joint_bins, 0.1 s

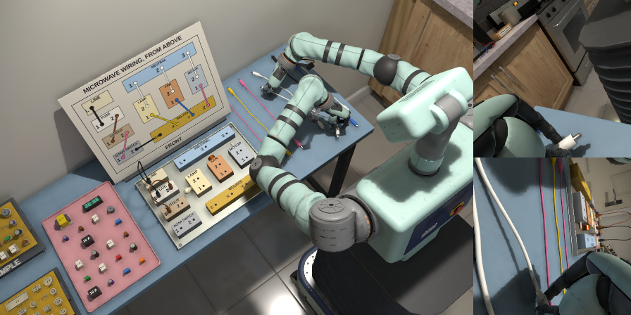R joints 74 22 -48 46 119 -73 -83, 643 -7 22, 45 21 -87, -43 90 0, 0, tips 13 31 104, 13 51 105, 6 37 55. L joints 66 14 -52 86 124 -106 -12, 362 -83 33, -15 10 -98, 55 84 0, 2, tips 13 -29 104, 13 -49 105, 6 -37 56. Torso joints 234. Base. Camera -118 570 1289, 42 -23 -88, -58 -81 -6

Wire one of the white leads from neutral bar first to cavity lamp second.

128 129 128 129 128 128 129 0 128 127 128 128 129 128 128 127 128 128 128 128 128 128 128 128 0 128 128 128 128 128 128 128 128 128 128 128 128 128
